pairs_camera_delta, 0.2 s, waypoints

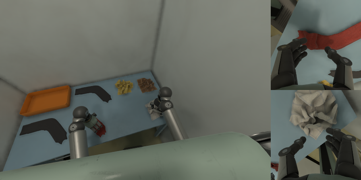R 176 151 777, -1 57 82, 90 37 -24, 57, tips 0 -38 145, 23 37 147, 0 37 147, -23 37 147. L -301 263 735, 0 58 81, -78 -50 36, 51, tips 0 35 145, 23 -33 147, 0 -33 146, -23 -33 146. Base. Head -9 54. Camera 1625, 0 -58 -81

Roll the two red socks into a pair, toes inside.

R: position x=+0 y=+0 z=+0 grip=+1 index index_x=+0 index_y=+0 index_z=+0 middle middle_x=+0 middle_y=+0 middle_z=+0 ring ring_x=+0 ring_y=+0 ring_z=+0 | L: position x=-1 y=-1 z=+0 rotation rx=-0.1 ry=+0.1 rz=-0.1 grip=-1 thumb thumb_x=+0 thumb_y=+0 thumb_z=+0 index index_x=+0 index_y=+0 index_z=+1 middle middle_x=+0 middle_y=+0 middle_z=+0 ring ring_x=+0 ring_y=+0 ring_z=+0 | base forward=+0 left=+0 turn_left=+0.0
